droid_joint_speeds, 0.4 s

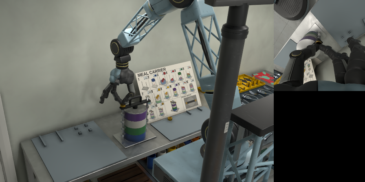R joints -9 22 -2 113 1 45 -34, 635 78 249, -1 0 -100, 75 66 -1, 0, tips 0 -11 175, 30 96 175, 0 6 178, -30 95 176. Torso joints 554. Base. Camera -506 774 972, 74 -50 -45, -56 -83 2

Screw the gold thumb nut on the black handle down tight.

[-0.34, 0.02, -0.43, -0.01, 0.24, 0.02, 1.47, 1.00, 0.000, 0.000, 0.000, 0.000, -0.003, 0.001, 0.000, 0.000, 0.000, 0.000, 0.000, 0.000, 0.001, 0.000, 0.000, 0.000]
